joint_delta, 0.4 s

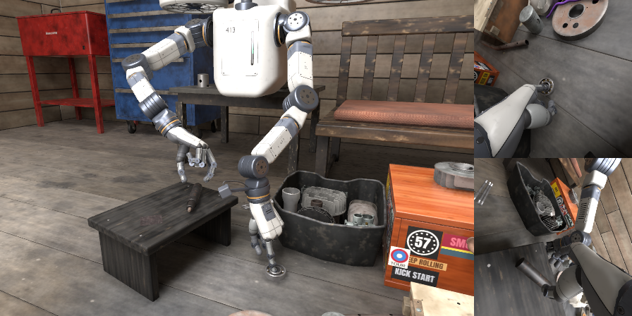R joints 60 26 -90 75 -74 41 90, 440 19 213, 28 17 -94, -39 92 5, 44, tips 15 17 125, 24 76 125, 6 76 125, -10 40 66, -22 39 59. L joints 32 15 -50 42 25 -63 92, 432 190 38, -22 -35 -91, -36 -84 41, 0, tips 24 -69 107, 23 -127 113, 5 -40 64, -10 -38 58, -21 -38 55. Torso joints 17. Camera 1115 432 497, -88 -38 -28, -40 92 0

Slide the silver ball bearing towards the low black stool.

Rt500500500i500501500m500501500r500500500l500500500 L491480493529478472538504t500500500i501492494m500500500r500500500l501500500
